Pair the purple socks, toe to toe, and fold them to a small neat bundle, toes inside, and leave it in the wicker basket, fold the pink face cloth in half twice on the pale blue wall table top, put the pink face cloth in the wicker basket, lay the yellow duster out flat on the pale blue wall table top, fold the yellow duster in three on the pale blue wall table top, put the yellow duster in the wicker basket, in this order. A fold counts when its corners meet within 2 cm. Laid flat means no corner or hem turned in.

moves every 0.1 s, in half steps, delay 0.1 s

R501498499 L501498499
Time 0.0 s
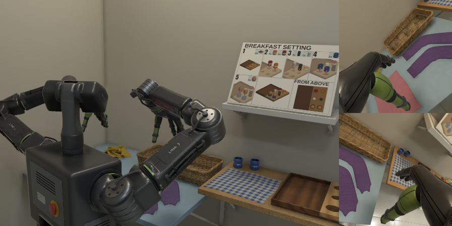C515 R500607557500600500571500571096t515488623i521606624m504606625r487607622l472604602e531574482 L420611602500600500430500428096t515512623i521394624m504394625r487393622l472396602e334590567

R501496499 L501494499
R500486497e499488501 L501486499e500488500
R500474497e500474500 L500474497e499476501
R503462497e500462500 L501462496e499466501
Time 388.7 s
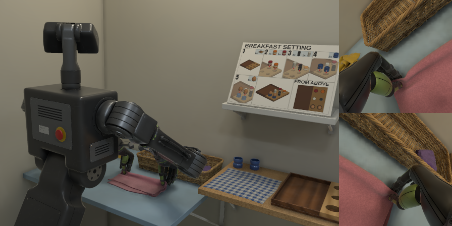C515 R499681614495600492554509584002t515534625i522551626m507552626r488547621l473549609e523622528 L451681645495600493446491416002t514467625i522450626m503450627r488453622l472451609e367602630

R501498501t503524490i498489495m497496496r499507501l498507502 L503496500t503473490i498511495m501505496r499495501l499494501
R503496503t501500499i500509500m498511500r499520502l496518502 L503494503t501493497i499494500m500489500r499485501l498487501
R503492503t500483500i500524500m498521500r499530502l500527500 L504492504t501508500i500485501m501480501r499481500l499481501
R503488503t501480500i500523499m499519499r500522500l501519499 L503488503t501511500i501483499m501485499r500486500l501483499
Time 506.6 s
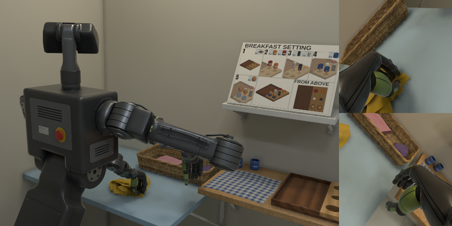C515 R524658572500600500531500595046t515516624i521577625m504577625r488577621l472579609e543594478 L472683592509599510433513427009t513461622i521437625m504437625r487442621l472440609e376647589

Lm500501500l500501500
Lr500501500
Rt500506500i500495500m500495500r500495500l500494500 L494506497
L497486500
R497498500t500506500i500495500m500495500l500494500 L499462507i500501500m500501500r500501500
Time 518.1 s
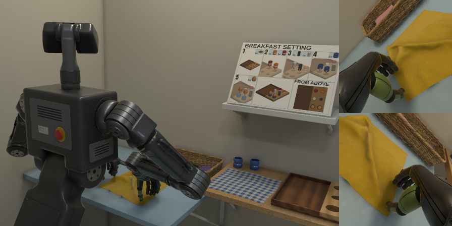C515 R478681580499600500546500589045t515516624i521577626m504577625r488577621l472579609e524630506 L431676617500600499439499421045t515483624i521423625m504423625r487423621l472421609e339634593

L498528496
L499512499500500500500
hold
hold
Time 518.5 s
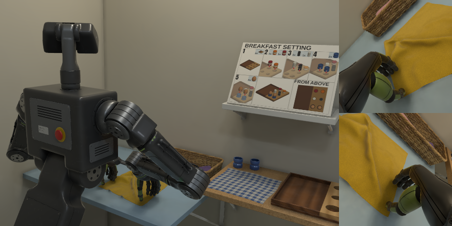C515 R479682580499600499547501588045t515516624i521577626m504577625r488577621l472579609e524630506 L431681616499600499441499419045t515483624i521423625m504423625r487423621l472421609e340635591

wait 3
L501498499
hold
L500498497
hold
hold
R498502496 L499500499
R495506493 L499504501
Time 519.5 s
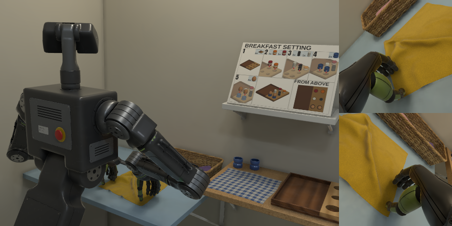C515 R478682580499600499547501588045t515516624i521577626m504577625r488577621l472579609e524630506 L431681616499600499441499419045t515483624i521423625m504423625r487423621l472421609e340636591

R494508492 L499508501
R495508493 L497508500500498500500
R497508494 L499506499
R498506496 L500504500
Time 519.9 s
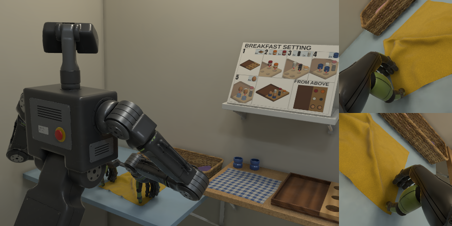C515 R478684579500600499547501588045t515516624i521577626m504577625r488577621l472579609e523631505 L431683617499600499442499419045t515483624i521423625m504423625r487423621l472421609e340636590

R499504499 L500504500
R499504499 L499504499
R500506497 L500506497
Rm500501501
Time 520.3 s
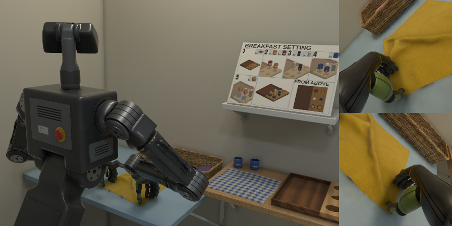C515 R477685579500600500547501588045t515516624i521577625m504576625r488577621l472579609e523632505 L431684617500600500442499419045t515483624i521423625m504424625r487423621l472421609e340636590

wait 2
L498506496m500499500
hold
Lm500498501
Rm500502501
L499506499
R503502497500504500500 L499504499
R504500496500508500500 L497500500
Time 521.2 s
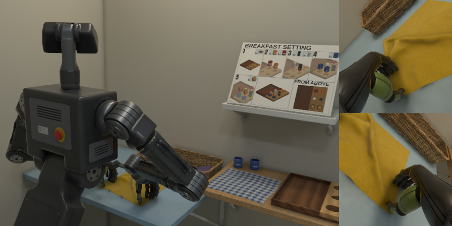C515 R477684579500600500547500588045t515517624i521577625m504577625r488577621l472579609e523632505 L431684617500600500442500419045t515483624i521423625m504424625r487423621l472421609e340636590

R505500494497512500500 L494500500t500501501i500501501
R505502494497512500500 L494502503499498501500t500501500
R504504496500508500500 L496504502
hold
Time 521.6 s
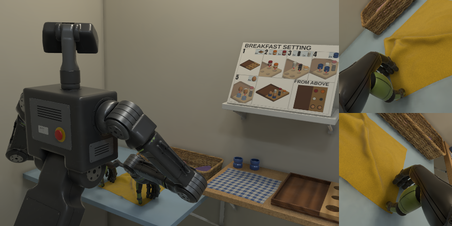C515 R478684578500600500554501584045t515517624i521577625m504577625r488577621l472579609e521633505 L430684618500600500442500418045t515484625i521424626m504423625r487423621l472421609e339636590

Li500499499
Lt500499500
Rm499500500
Rt500505500i500495500m500495500r500495500l500494500 Lt500495500i500504500m500504500r500505500l500505500
hold
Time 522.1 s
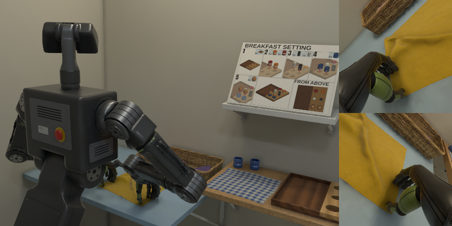C515 R478684578500600500554500584045t515517624i521577625m504577625r488577621l472579609e521633505 L430684618500600500442500418045t515483624i521423625m504423625r487423621l472421609e339636590

R501504496t500505500i500495500m500495500r500495500l500494500 L497506497t500495500i500504500m500505500r500505500l500505500
Rt500505500i500495500m500495500r500495500l501494500 Lt500496500i500504500m500504500r500505500l501505500
R501506499i500495500m500495500r500495500l501495500 Lt500496500i500504500m500504500r500505500l501505500
Rt500505500i500494500m500495500r500495500l500495500 Lt500496500i500504500m500504500r500505500l500505500
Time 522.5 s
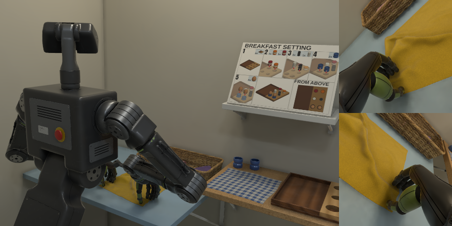C515 R478684578500600500554500584034t515521625i521570626m504570625r488570621l472570609e521633505 L430684618500600500442500418035t515478624i521428625m504429625r487430621l472428609e339636590

R501504499499502499500t500505500i500494500m500496500r500495500l500495500 Lt500496500i500504500m500504500r500505500l500505500
Rt500506500i500494500m500496500r500495500l500495500 Lt500496500i500504500m500504500r500505500l500505500
Rt500506500i500494500m500496500r500495500l500495500 Lt500495500i500504500m500504500r500505500l500505500
Rt500506500i500494500m500496501r500495500l500495500 L499506499t500495500i500504501m500504501r500505500l500505500
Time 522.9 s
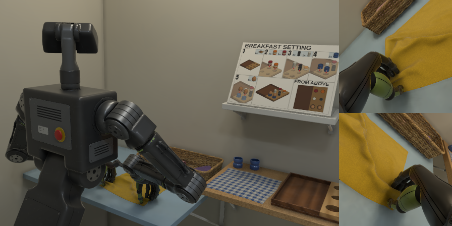C515 R478684578500600499555501584025t515525625i521564626m504566625r488565621l472565609e521633505 L430684618500600500442499418027t515475624i521432625m504433625r487435621l472434609e339636590

Rt500506500i500494500m500496501r500495500l500495500 Lt500495500i500504501m500504501r500505500l500505500
Rt500506500i500494500m500495500r500495500l500495500 Lt500495500i500505500m500504500r500505500l500505500
R501506499t500506500i500494500m500494500r500495500l500495500 L497506497t500495500i500507500m500505500r500505500l500505500
Rt500506500i500493500m500495500r500495500l500495500 Lt500495500i500507500m500505500r500505500l500505500
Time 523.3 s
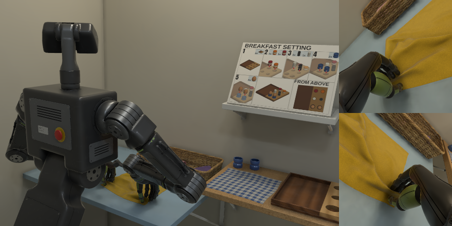C515 R478684578500600499555501583012t515531625i521557626m504560626r488558622l472559609e521633505 L430684618500600500442500418017t515469625i521437626m504438625r487442622l472440609e339636590

Rt500507499i500493499m500495500r500495500l500495500 Lt500495500i500506500m500505500r500505500l500506500
R503504497t500507500i500493499m500495500r500495500l500495500 Lt500495500i500506500m500505500r500505500l500506500
Rt500507500m500495500r500495500l500495500 Lt500495500i500506500m500505500r500505500l500506500
R501504499500500500500t500502500m500494500r500495500 Lt500495500i500506500m500505500r500505500
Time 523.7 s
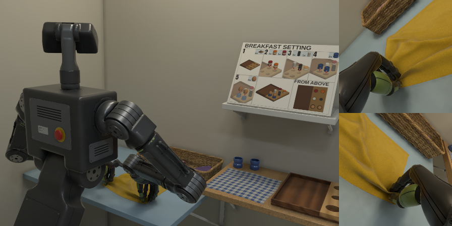C515 R478684578500600499555501583001t515536625i521551626m504554626r488552622l472552609e521633505 L430684618500600500442500418004t515463625i521445626m504444625r487448622l472447609e339636590

Rt500501498i500499499m500494499 Lt500494500i500507499m500505500
Rt501518494i499492497m500496497 Lt500492499m500505500
Rt503532487i498486494m501494495 Lt500496499i500504499
Rt505541480i497480491m501492494 Lt502483493i499511496m500504497
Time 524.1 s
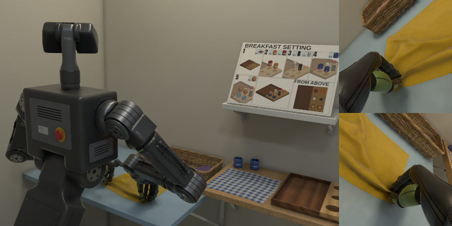C515 R478684578500600499555501583000t515536625i521551625m504549626r488547622l472549609e521633505 L430684618500600500442499418000t515462626i522448626m504449626r487452622l472451609e339636590

Ri498479490 Lt503470486i498518492m501507495
Rt505539480 Lt505461479i497522489m501510494
Lt506462480
hold
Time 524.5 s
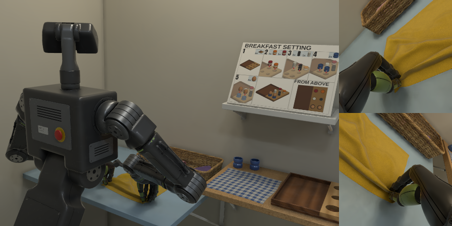C515 R478684578500600499555501583000t515538625i521552626m505552625r488547622l472549609e521633505 L430684618499600499442499418000t513460625i520448626m504449625r487453622l472451609e339636590

L499506499
hold
R501492499496500502500 L498492496496500502500
R503466500493500505500 L498468496492500506500
R501440501490498508500 L498442496489500509500t506463481
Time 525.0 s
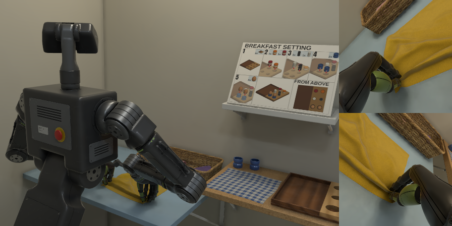C515 R478683578499600497555503583000t515539625i521552626m505552625r488547622l472549609e522632506 L430682617498600497442497418000t513460625i521449626m504449625r487453622l472451609e340635592

R503426500486498509500 L495426493485498511500
R501418499482500511500e515474540 L494420489482498511500
R498414493478500512500e513472545 L492416482479498514500
R495412487477498514500e512470546 L490412475478498515500
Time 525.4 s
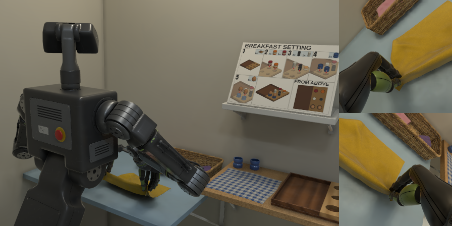C515 R479669578492599488554514583000t515539625i521552626m505552625r488547622l472549609e524629511 L429669616492599487444485419000t513459625i521449626m504449625r487453622l472451609e343634597

R495410482475498515500e524450551 L487410469477498517500e551480554
R495412479475498515500e532430554 L486410468475498518500e544458570
R493414478475498515500e532424548 L487412469474498517500e532428583
R492422479477500514500e527426541 L487422472477498517500e518410581
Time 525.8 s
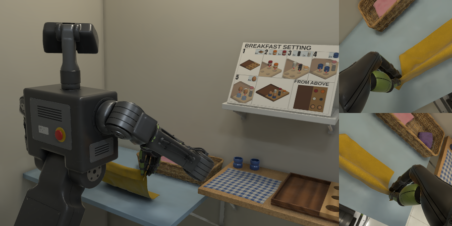C515 R477650574481594471551534579000t515539625i521552626m505552625r488547622l472549609e529618521 L426650610481594471448465422000t513459625i521448626m504449625r487453622l472451609e353629609

R492432482479500511500e524428533 L486432477479498514500e510410566
R492438482482500511500e522428526 L488436481481498512500e508420551
R492440482482500511500e519428520 L489438482482498511500e509430541
R492446485483500509500e515434516 L491442483483498509500e507438531
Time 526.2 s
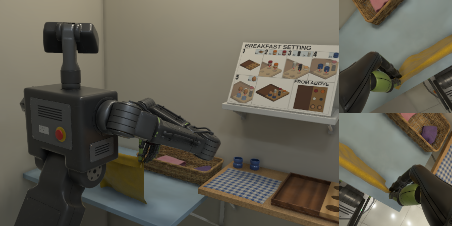C515 R475633570472585456546552572000t515539625i521553626m505552625r488547622l472549609e536598529 L423633604471585456453447429000t513458624i521448626m504449625r487453622l472451609e357607625

R492454488488500508500e512442511 L492450488486500509500e507450522
R495468490492500506500e507460504 L497468492490500505500e506466514
L498486496
R500496497 L498496496499500501500
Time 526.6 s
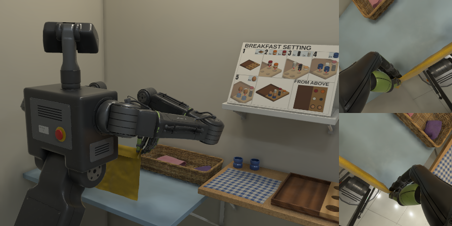C515 R473624568468580450543560568000t515540625i521553626m505552625r488547622l472549609e537590531 L421624602467580450456440433000t513458624i521448626m504449626r487453622l472451609e358599629

L500496497
hold
hold
hold
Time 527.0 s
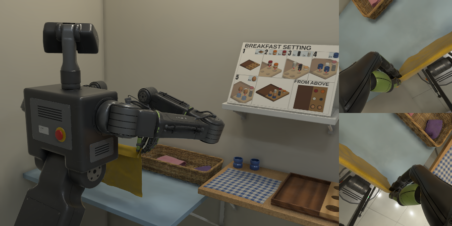C515 R473624567468580449543560567000t515540625i521553626m505552625r488547622l472549609e537590531 L421624602466579449457439434000t513458624i521448626m504449626r487453622l472451609e358599629

hold
hold
hold
hold
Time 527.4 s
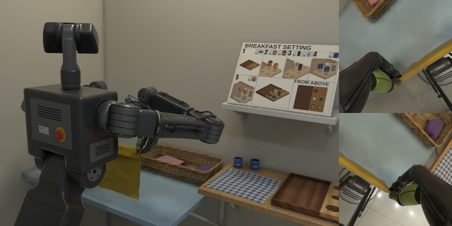C515 R473624567468580449543560567000t515540625i521553626m505552625r488547622l472549609e537590531 L421624602466579449457439434000t513458624i521448626m504449626r487453622l472451609e358599629

hold
hold
hold
hold
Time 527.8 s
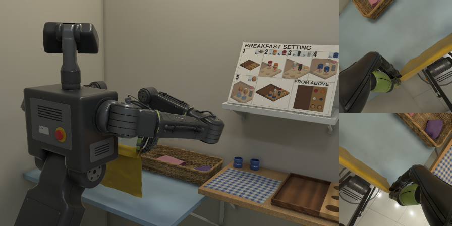C515 R473624567468580449543560567000t515540625i521553626m505552625r488547622l472549609e537590531 L421624602466579449457439434000t513458624i521448626m504449626r487453622l472451609e358599629

hold
hold
hold
hold
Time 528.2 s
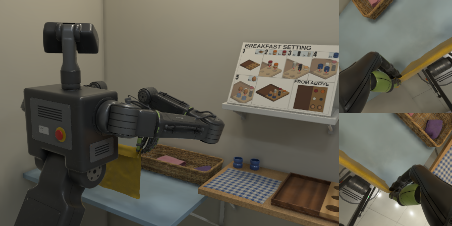C515 R473624567468580449543560567000t515540625i521553626m505552625r488547622l472549609e537590531 L421624602466579449457439434000t513458624i521448626m504449626r487453622l472451609e358599629

hold
hold
hold
hold
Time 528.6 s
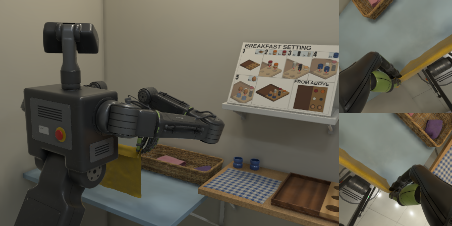C515 R473624567468580449543560567000t515540625i521553626m505552625r488547622l472549609e537590531 L421624602466579449457439434000t513458624i521448626m504449626r487453622l472451609e358599629

hold
hold
hold
hold
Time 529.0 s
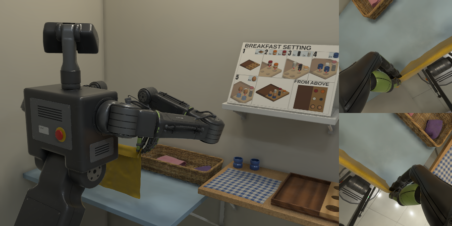C515 R473624567468580449543560567000t515540625i521553626m505552625r488547622l472549609e537590531 L421624602466579449457439434000t513458624i521448626m504449626r487453622l472451609e358599629

hold
hold
hold
hold
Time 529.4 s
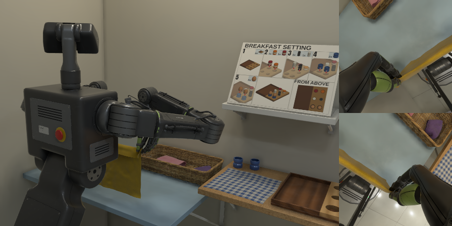C515 R473624567468580449543560567000t515540625i521553626m505552625r488547622l472549609e537590531 L421624602466579449457439434000t513458624i521448626m504449626r487453622l472451609e358599629

hold
hold
hold
hold
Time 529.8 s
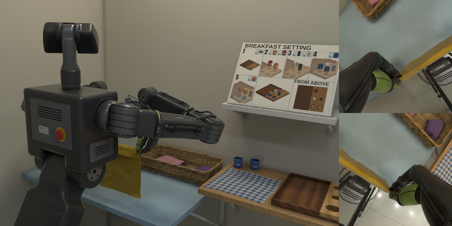C515 R473624567468580449543560567000t515540625i521553626m505552625r488547622l472549609e537590531 L421624602466579449457439434000t513458624i521448626m504449626r487453622l472451609e358599629

hold
hold
hold
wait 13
R500516500500502500500e504494496 L501516499e490496499
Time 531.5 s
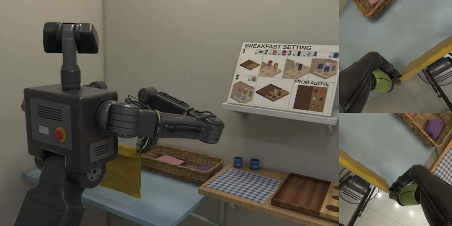C515 R473624567468580449543560567000t515540625i521553626m505552625r488547622l472549609e537590531 L421624602466579449457439434000t513458624i521448626m504449626r487453622l472451609e358599629

R503534503e505490491 L504534501501498499500e480492498
R510538512501502499500m500490495e507488493 L509538511504498496500e484488496
R517536523506500497500e505486494 L515536522507500495500e489488501
R521532530508500497500e503496497 L518532530508500494500e494486500
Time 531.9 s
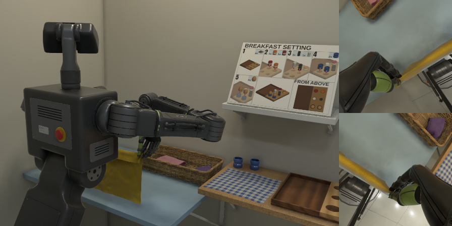C515 R475631570468580450544559567000t515540625i521553626m504551625r488547622l472549609e538588529 L423631604468581450456441432000t513458624i521448626m504449626r487453622l472451609e355598628

R521530533510500495500e499506499 L523530534508498494500e497488503
R524532539510500495500 L524534539510498495500e503498503
R526536543508500494500 L526536543510500495500
R528540544510502492500 L528538544508500494500
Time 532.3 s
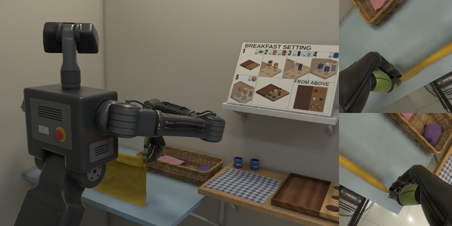C515 R481640580471585455546553571000t515540625i521553626m503550625r488547622l472549609e538590529 L429640614471585456454447428000t513458624i521448626m504449626r487453622l472451609e355596629

R528540544511502494500 L528540544510500492500
R529540543510500495500 L528542544511500494500
R527542541508500497500 L527542541510500495500
R527544541507500495500 L527544541507500495500
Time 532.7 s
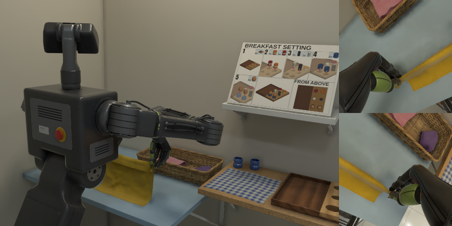C515 R488650590475588461548547574000t515540625i521553626m503550625r488547622l472549609e537593530 L436650624475589461452454426000t513458624i521448626m504449625r487453622l472451609e358600629

R526546540507500495500 L526546540506500497500
R526548540 L526546540506500497500
R526548540506502497500 L526546540506498497500
R523548537 L524548539504498496500
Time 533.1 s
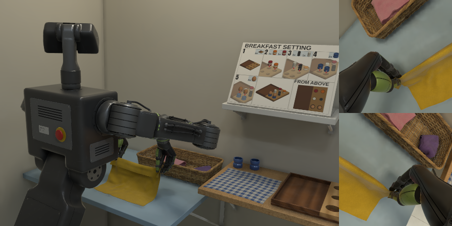C515 R493660598476590463549544575000t515540625i521553626m503550625r488547622l472549609e535597532 L441659632476590464451457424000t513458624i521448626m504449625r487453622l472451609e362603628

R523546534504500498500 L521548536504500496500
R521546533 L520544532
R520544529 L518542530
R517542526 L518542527
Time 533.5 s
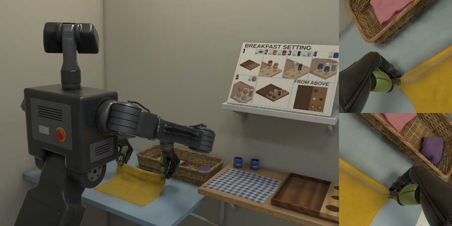C515 R499671606477591465550542576000t515540625i521553626m503550625r488547622l472549609e531602535 L446670640478591465450458424000t513458624i521448626m504449625r487453622l472451609e367608627

R515538525 L517538523
R512532519 L512532519
R508524512500500500500 L508524515499500501500
R506510505 L505510507
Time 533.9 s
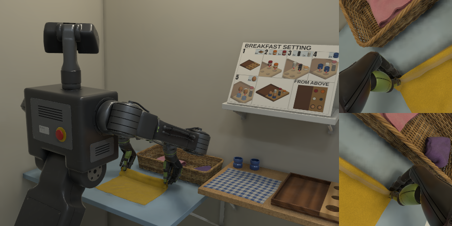C515 R502680611477591464549542576000t515540625i521553626m503550625r488547622l472549609e526606539 L450679645477590464451457424000t513458624i521448626m504449625r487453622l472451609e374611626

hold
L500498497
L500498497503498500500
hold
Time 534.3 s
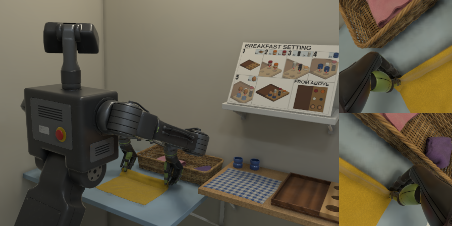C515 R502680612477591464550542576000t515540625i521553626m503550625r488547622l472549609e526606539 L450680646477590464451457424000t513458624i521448626m504449625r487453622l472451609e374612626

L500498497500500500500
hold
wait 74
R500498500t504533483i498480491m501493496r500502500l500502501 L500496500t506468483i498520491m501508495r500498500l500498500
R501496501t502514493i499496497m501506499r500508501l498510502 L501496501t504488494i499503498m500496499r499488501l498491501
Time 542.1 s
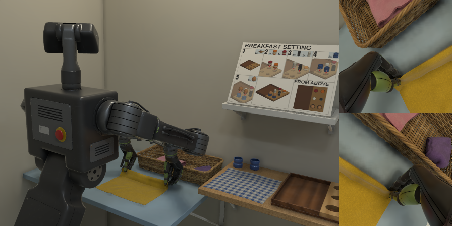C515 R502680612477591464550542576000t515540625i521553626m503550625r488547622l472549609e526606539 L450680646477591464451458424000t513458624i521448626m504449625r487453622l472451609e374612626

R503496503t500488499i500514500m501521501r499526502l499521501 L503494503t502513500i500484500m500486500r500480501l499476501
R503496503t500476500i500522499m501525501r499526500l501527499 Lt502525500i500477499m500481500r499470501l500474500
R501496501t500471501i500523500m500520501r500519499 L501496501t502529500i500478499m500478500r501481499l502482499
R501494501t500483500i500513499r501508498 L503494503t500517500i500486499m500486500r501491499l502492499
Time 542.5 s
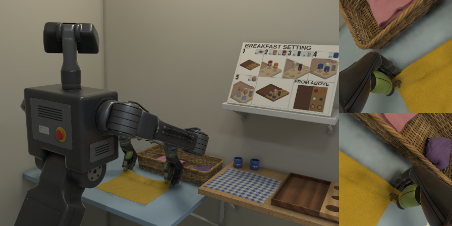C515 R503680613477591464550542576029t515526624i521569626m504572625r487572623l471573610e526606540 L451679647477591464451458424027t515474624i521431626m504433625r487427623l471426610e375611626

R503490503t500495500m500503500r501504499 L503488503501500499500t500505500i500495500m500494500r501498499l501496499
R503482503504500498500i500499500 L503482503506500497500
R501468499511500494500i500499500r500501500 L501470501511500494500
R500458494517500491500 L498458496517502491500t500499500
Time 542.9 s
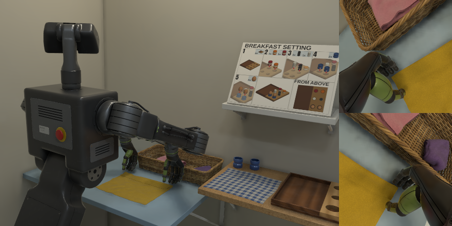C515 R503678614478591466550541576046t515516624i521577625m504577625r488577621l472579609e526605540 L451677648478591466450459423046t515484624i521423625m504423625r488423622l472421609e375611626

R492454482522500488500 L489452482522502488500
R482454470525500485500 L482456470525500485500
R480462468523500486500e523488472 L481464467521500486500
R485472475518500489500 L485474472515500489500
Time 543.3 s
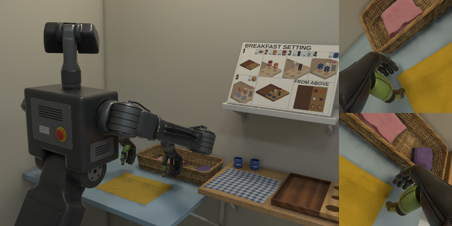C515 R502669611487597480553523582046t515516625i521576625m504577625r488578621l472579609e532603533 L450668646487597481447477418045t515483624i521423625m504423625r488422622l472420609e365609626

R494486486 L492486485508500494500
hold
hold
R499498499500500500500
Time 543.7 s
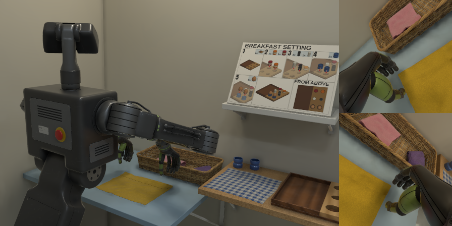C515 R500665608492599488554514583046t515516625i521576625m504577625r488578621l472579609e534601530 L448665642493599488446486417045t515483624i521423625m504423625r488422622l472420609e360609625

hold
hold
L499496499
hold
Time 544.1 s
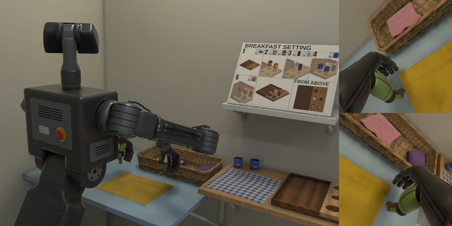C515 R500665608492599488554514583046t515516625i521576625m504577625r488578621l472579609e534601530 L448665642493599488446486417045t515483624i521423625m504423625r488422622l472420609e360609625

hold
R500498497
hold
hold
R493512496504500498500t500506500i500495500m500494500r500494500l500495500 L500510492504500498500t500494500i500506500m500506500r500506500l500506500
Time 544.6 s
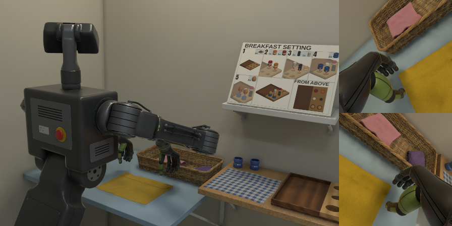C515 R500665608492599488554514583046t515516625i521576625m504577625r488578621l472579609e534601530 L448665643493599488446486417045t515483624i521423625m504423625r488422622l472420609e360608626

R486526495508500494500t500511500m500490500r500490500 L499524486510500495500t500496500i500502500m500501500
R476538494512500492500t500505500m500495500r500495500l500495500 L501538482512500492500t501485498i500507499m500503499r500506500l500506500
R473544494515500492500t500505500i500495500m500495500r500495500l500495500 L500542479515500492500t500496500i500505500m500505500r500505500l500505500
R480546495512500492500t500503500l500495500 L501544482511500494500t499497500i500504500m500504500r500505500l500504500e498522487
